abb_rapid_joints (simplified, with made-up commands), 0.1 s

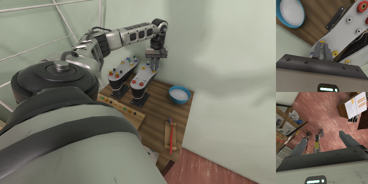R joints -27 136 23 117 -57 63 -140, 379 -270 263, 0 0 -100, 0 -100 0, 110. L joints 69 68 -64 73 -99 94 60, 461 495 180, 0 0 -100, -83 55 0, 12. Torso joints 474. Base. Head 58 44. Camera 84 69 530, 38 61 -69, 85 -53 0
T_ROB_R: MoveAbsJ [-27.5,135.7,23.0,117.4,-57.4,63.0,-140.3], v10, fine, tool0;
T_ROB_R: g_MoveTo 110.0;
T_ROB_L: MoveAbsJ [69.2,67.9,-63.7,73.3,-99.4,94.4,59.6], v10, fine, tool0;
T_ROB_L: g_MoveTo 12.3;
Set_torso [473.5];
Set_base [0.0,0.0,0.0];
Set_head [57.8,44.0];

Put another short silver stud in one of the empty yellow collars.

T_ROB_L: MoveAbsJ [69.3,68.0,-64.1,73.3,-99.3,94.1,32.1], v20, fine, tool0;
T_ROB_L: g_MoveTo 0.0;
Set_base [-0.2,0.1,0.0];
